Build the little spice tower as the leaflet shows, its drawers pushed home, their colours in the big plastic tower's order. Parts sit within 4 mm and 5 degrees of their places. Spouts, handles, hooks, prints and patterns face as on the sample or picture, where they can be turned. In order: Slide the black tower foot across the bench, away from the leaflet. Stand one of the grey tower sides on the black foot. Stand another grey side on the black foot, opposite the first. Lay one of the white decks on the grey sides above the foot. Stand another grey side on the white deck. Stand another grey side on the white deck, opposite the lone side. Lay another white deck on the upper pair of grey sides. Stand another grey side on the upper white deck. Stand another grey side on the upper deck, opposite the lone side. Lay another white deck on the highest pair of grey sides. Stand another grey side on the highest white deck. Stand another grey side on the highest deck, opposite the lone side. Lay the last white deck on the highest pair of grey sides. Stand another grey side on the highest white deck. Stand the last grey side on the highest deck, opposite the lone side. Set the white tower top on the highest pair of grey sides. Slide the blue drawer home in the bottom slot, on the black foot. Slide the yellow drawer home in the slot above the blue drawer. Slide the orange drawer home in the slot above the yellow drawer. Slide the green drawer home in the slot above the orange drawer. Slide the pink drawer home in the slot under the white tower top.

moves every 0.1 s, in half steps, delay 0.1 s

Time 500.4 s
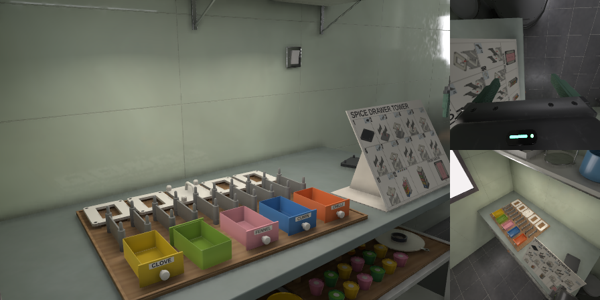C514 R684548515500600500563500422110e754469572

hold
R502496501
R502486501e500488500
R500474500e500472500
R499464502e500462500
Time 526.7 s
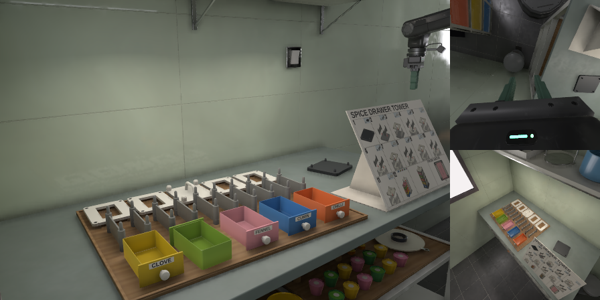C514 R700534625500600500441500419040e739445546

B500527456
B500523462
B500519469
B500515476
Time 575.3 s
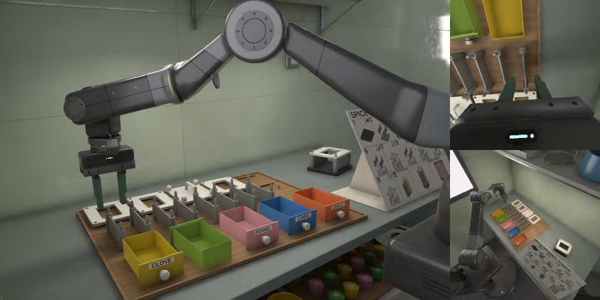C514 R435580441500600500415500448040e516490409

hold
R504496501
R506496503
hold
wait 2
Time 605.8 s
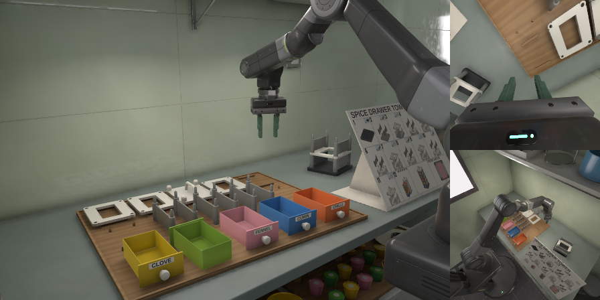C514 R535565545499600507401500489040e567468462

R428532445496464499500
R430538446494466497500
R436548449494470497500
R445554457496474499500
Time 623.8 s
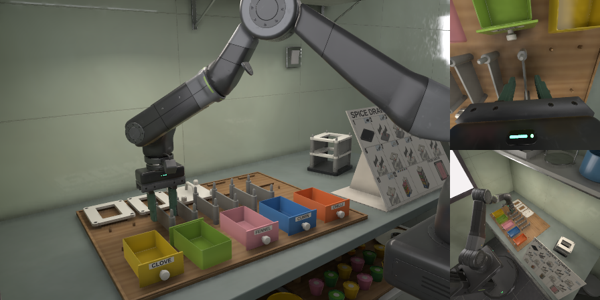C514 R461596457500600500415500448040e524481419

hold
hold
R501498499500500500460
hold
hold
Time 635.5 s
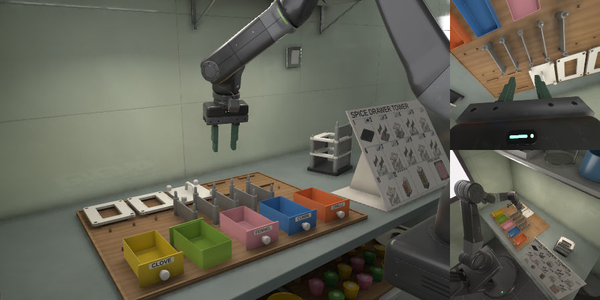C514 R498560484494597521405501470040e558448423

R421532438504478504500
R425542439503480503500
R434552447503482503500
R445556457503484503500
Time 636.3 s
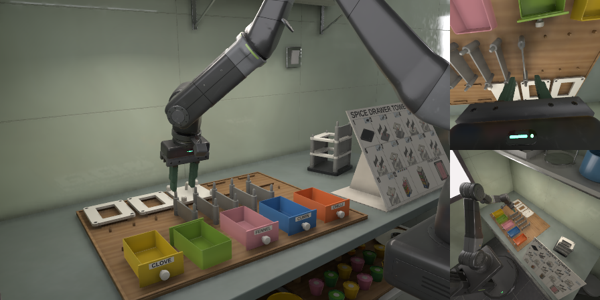C514 R473580465486596524415500448040e539460416

hold
R503498500
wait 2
R504498501
R506498503
hold
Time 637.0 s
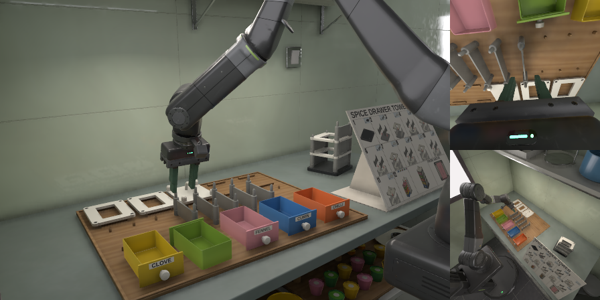C514 R473580465486596523415500448040e539461416

hold
hold
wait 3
R504522498
R504544498
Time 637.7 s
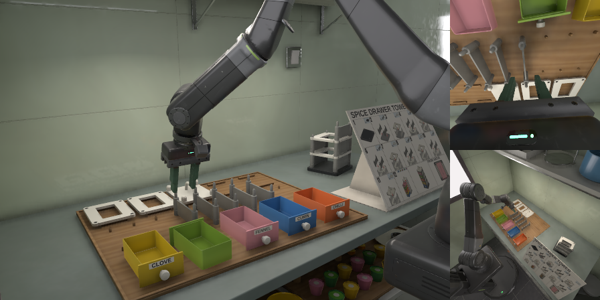C514 R473580465486596524415500448040e539460416

R503558500
R503558500
R503550500
R503538500
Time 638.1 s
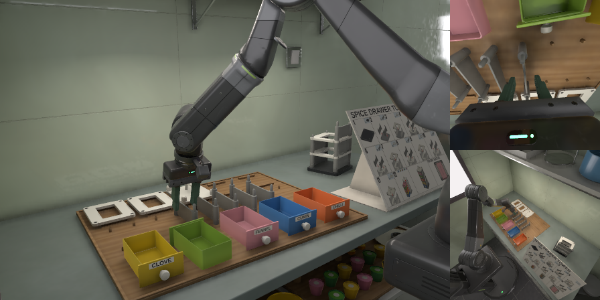C514 R473593465486596523415500448040e533467418

R503520500
hold
hold
R503498500
hold
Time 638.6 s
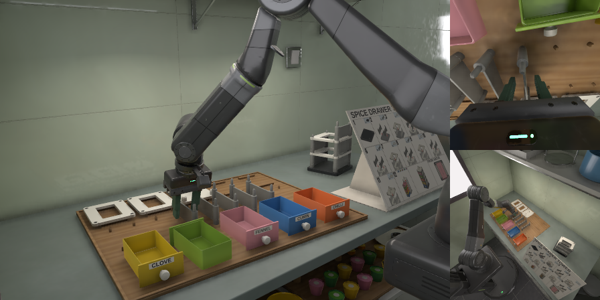C514 R473597465486596523415500448040e531470419

R501498499500500500460
R501498499
hold
hold
hold
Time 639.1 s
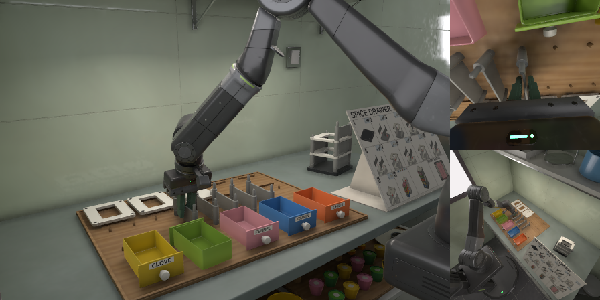C514 R473597465486596523415500448004e531470419

hold
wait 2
R503470500
R507440504
R521420519500504500500
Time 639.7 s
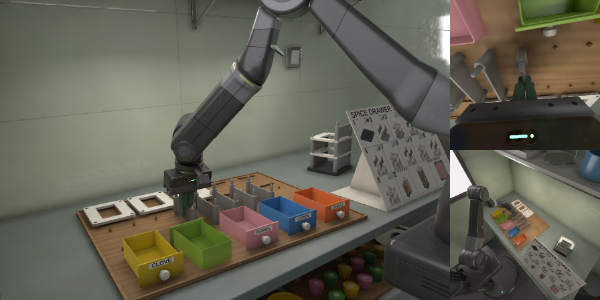C514 R473595465486596523415500448003e532469418

R535414535500508500500
R550420549500514500500
R562432560500518500500
R568444565500518500500
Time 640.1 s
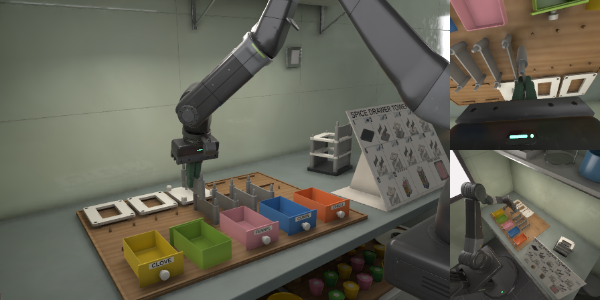C514 R480578472487596524412500453003e543458419

R569452569500520500500
R572458572500522500500
R574462574501522499500
R575466575501522499500
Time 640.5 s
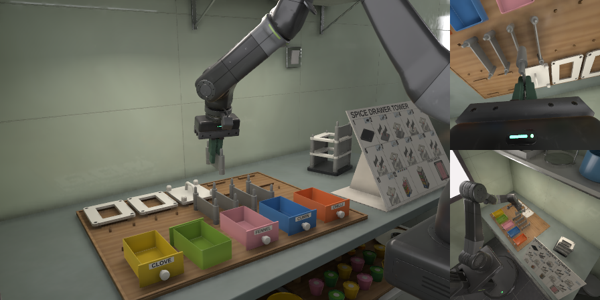C514 R495567488491596526405499467003e553452425

R575468575500524500500
R575470575500524500500
R576474573500524500500
R576478573501526499500
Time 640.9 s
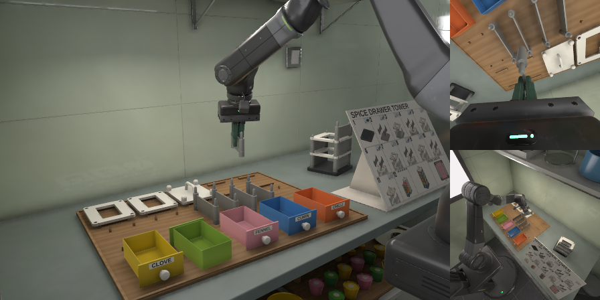C514 R511560505495596527401500485003e562449432

R577480576501526499500
R577482576500526500500
R578482575501526501500
R576484573501526499500
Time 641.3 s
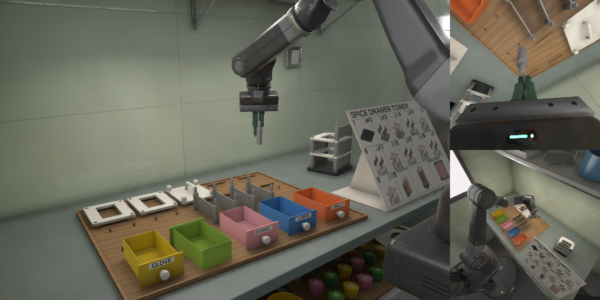C514 R528556522501596527400500505003e568450440

R576486573501526499500
R578484575500526500500
R578480575500526500500
R576480573501526499500
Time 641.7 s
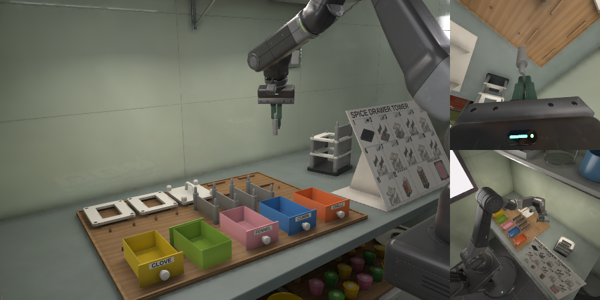C514 R545553539506596526403500524003e574452449

R575482572501526499500
R576486573503524500500
R576490573501522501500
R576494573500522500500
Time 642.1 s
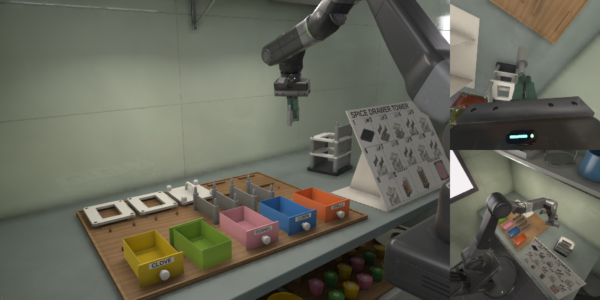C514 R562549556512596525410500543003e579458459

R575498575501522499500
R575506575501522499500
R575512572501520499500
R569526567500516500500
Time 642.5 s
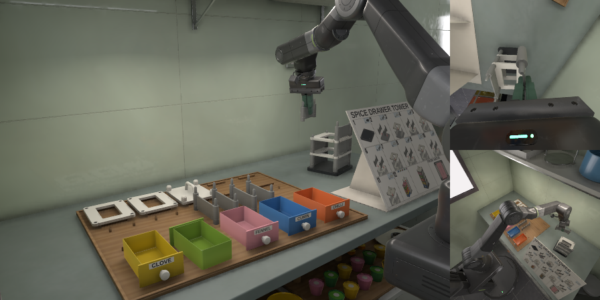C514 R579549573516596522418500558003e584469472

R559536557501514501500
R540540537503512500500
R518534516501508499500
R506518503
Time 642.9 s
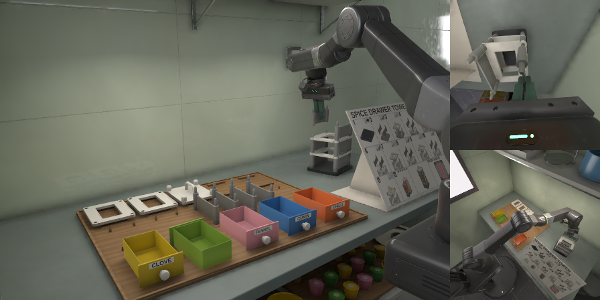C514 R592557586518596520426500567003e589483483

hold
hold
hold
hold
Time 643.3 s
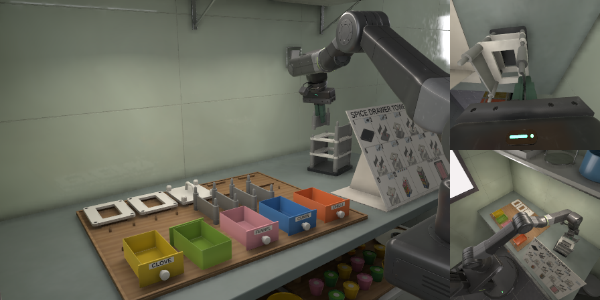C514 R593560586519596520427500568003e589485484

hold
R496498496
R494498495
R497496494
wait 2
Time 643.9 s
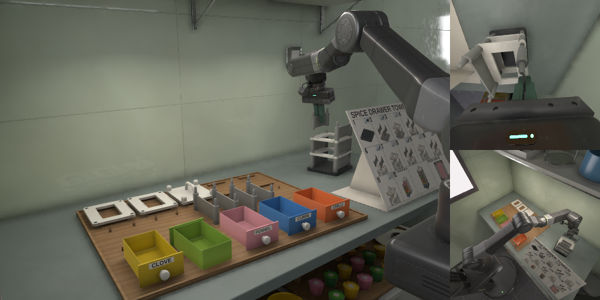C514 R592559586519596520426500568003e589485484

hold
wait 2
R500512497
R500524497
R501524496
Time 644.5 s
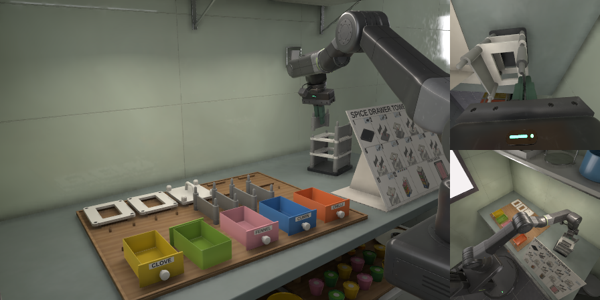C514 R592562586519596520426500568003e589485484

R501518496
R500516497
R500516497
R500520497
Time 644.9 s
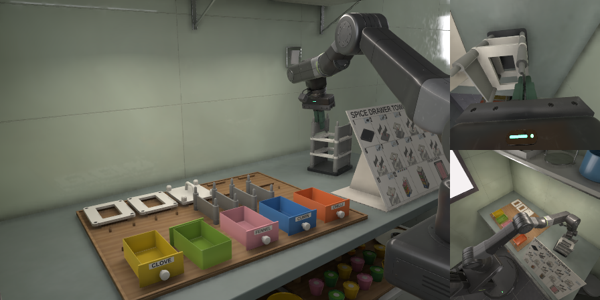C514 R593565586518596520426500568003e589486485

R500522497
R500518497
hold
R500506497
R500502497
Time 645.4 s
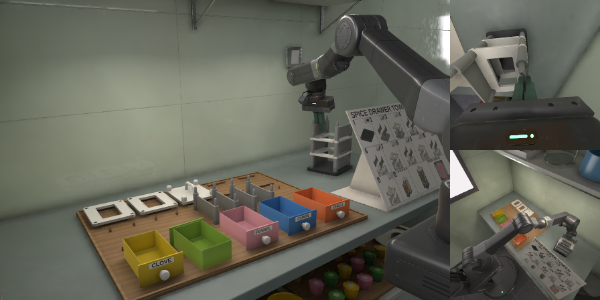C514 R592567586519596520426500568003e588487485

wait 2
R500500497499500501537
hold
R500498497
hold
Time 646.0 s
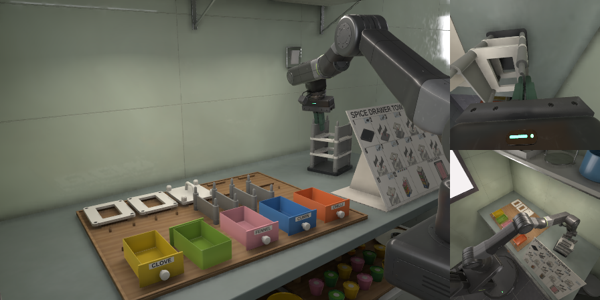C514 R593567586519596520426500568003e588487485

hold
hold
hold
hold
hold
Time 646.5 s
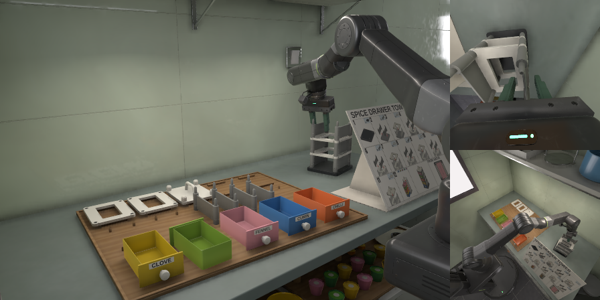C514 R593567586518596520426500568040e589487485

R498468496
R498438496
R497416494
R490414488
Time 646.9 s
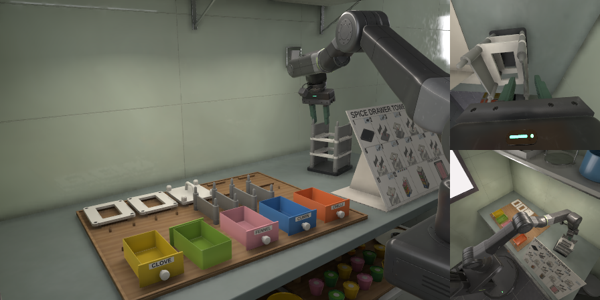C514 R592558586518596520426500568040e589485484

R464422472501498499500
R436442454501494499500
R419460444501488499500
R414474440503486497500
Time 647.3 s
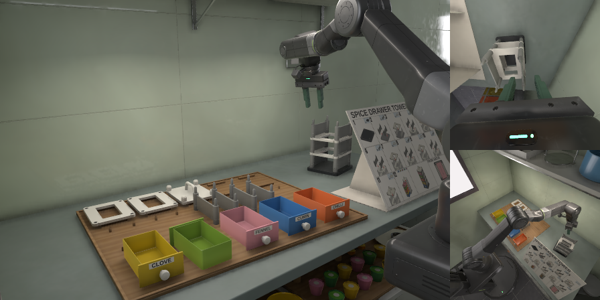C514 R582543579518596521424500565040e586476477

R411484437504486498500
R411490437503484500500
R411494437501484499500
R410498438503482497500
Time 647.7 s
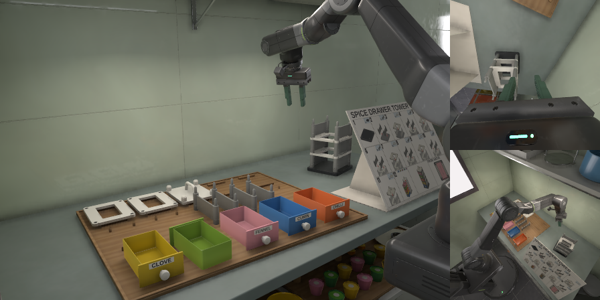C514 R563540566517595526417499556040e578465465

R410504438504482498500
R411506437504482498500
R410510438503480497500
R410512438503480500500
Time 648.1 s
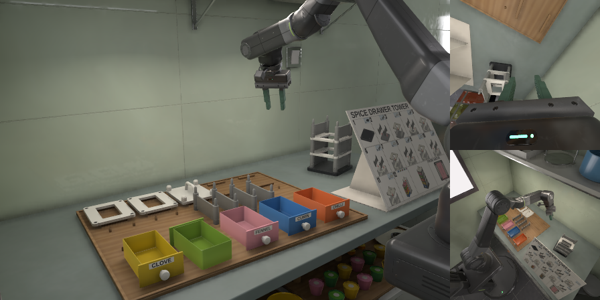C514 R542542552515594531410500543040e571459455

R411512440503480500500
R411512440504480498500
R411514440504478498500
R411514440504478498500
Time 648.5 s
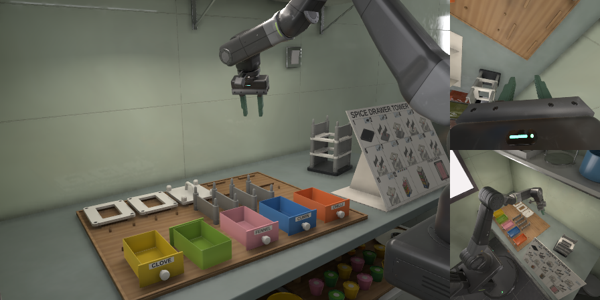C514 R522545539511593535404500529040e563457447

R411512440504478501500
R411514440504478501500
R413516438506478500500
R411518440504478501500
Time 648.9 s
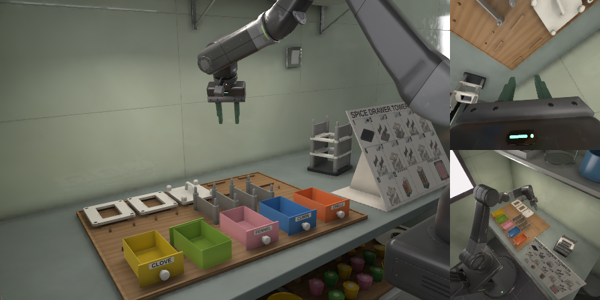C514 R502548526505591540401500512040e555458439

R411518440504478501500
R413516441504480501500
R411516440504480501500
R411518440504478501500
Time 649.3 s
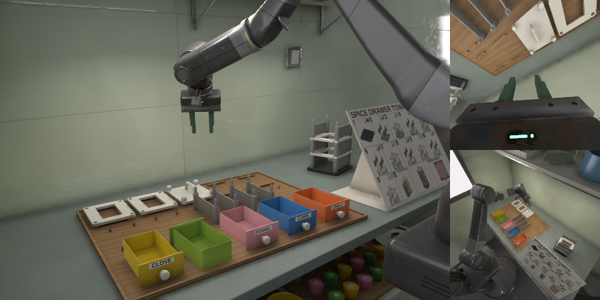C514 R482552513498590544400500496040e547460433

R411520440504478501500
R413520441504478501500
R414522440504480501500
R414522440504480501500
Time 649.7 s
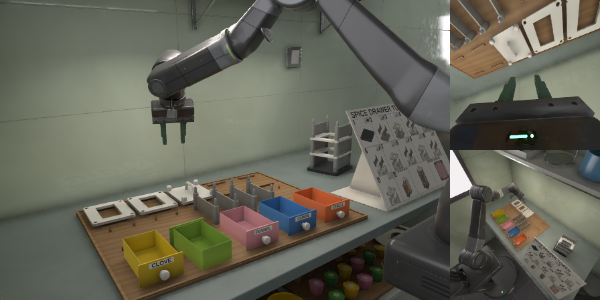C514 R461557499490588546402500479040e537466426

R413522441504480501500
R414524443503482503500
R416528441503482503500
R416530441503482503500
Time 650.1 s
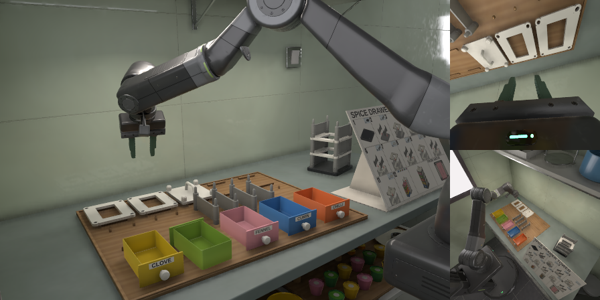C514 R441563486483587546406500466040e528475420

R416532441503482503500
R417536442503484503500
R424542446503486503500
R434546453503488503500
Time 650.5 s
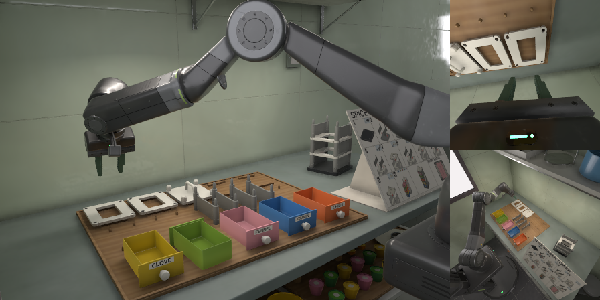C514 R422571473476586546411500454040e518489414

R455542469503490503500
R477536484501494501500
R493518493
R503504497499498501500
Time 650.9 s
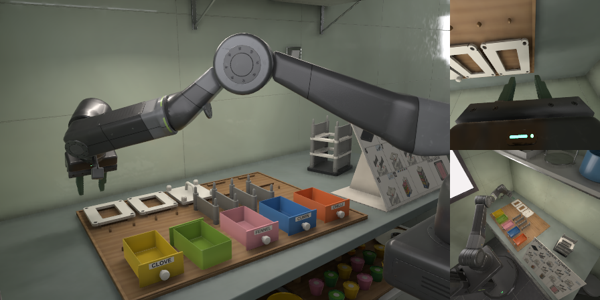C514 R413581467473585545414500449040e512502411

R504496498
hold
hold
hold
R504496501
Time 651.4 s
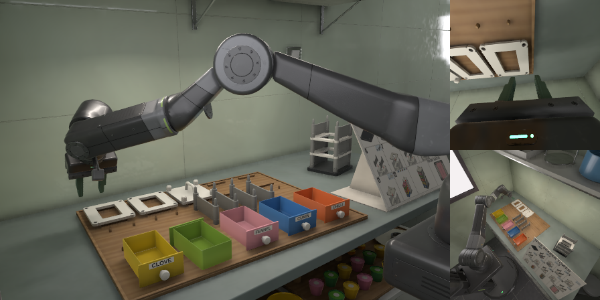C514 R413581467472585545415500448040e512503411

R506496503
hold
R504498501
hold
hold
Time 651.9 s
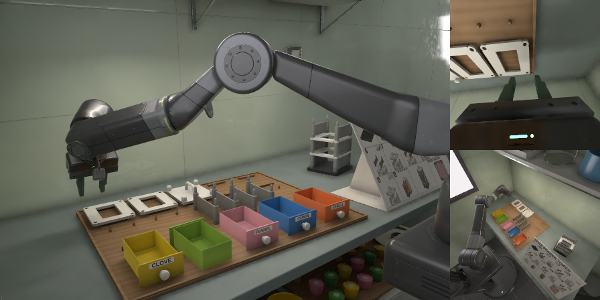C514 R414581468472585545415500448040e512502411

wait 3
R504514498
R504534498
R503546497
R503548497
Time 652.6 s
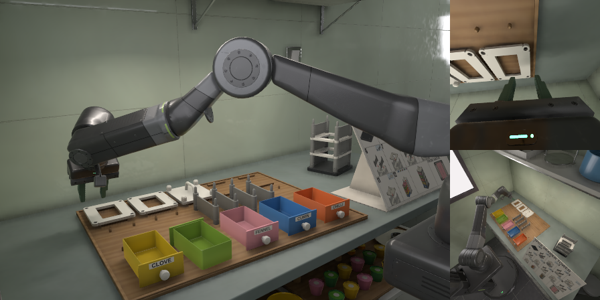C514 R414586468472585545415500448040e511504411

R504544498
R503534500501500501500
R503528500
R503524500
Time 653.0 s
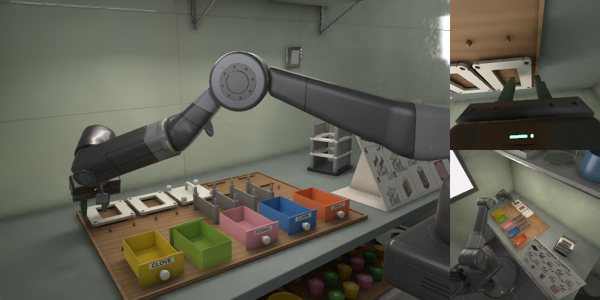C514 R414595467472585545414500448040e510510411

R503514500
hold
hold
R504496498500500500460
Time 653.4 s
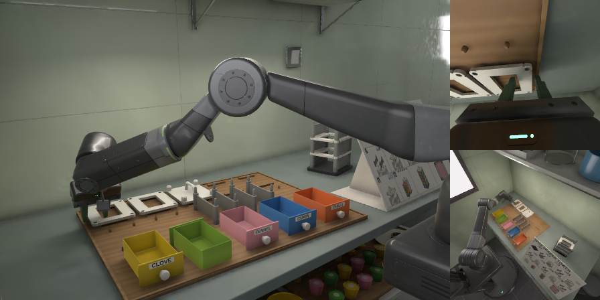C514 R414598467472585545415500448040e509512411

hold
hold
hold
hold
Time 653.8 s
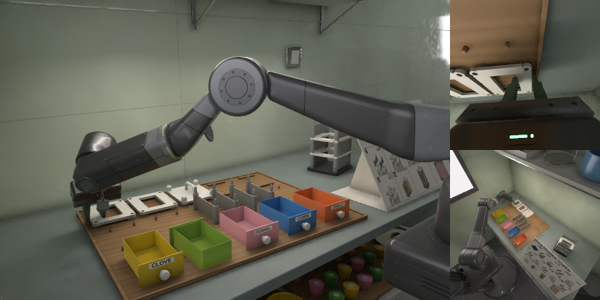C514 R414598467472585545415500448029e509512411

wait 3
R503472500
R507444504
R532426519500502500500
R555424535500506500500
R573430548500510500500
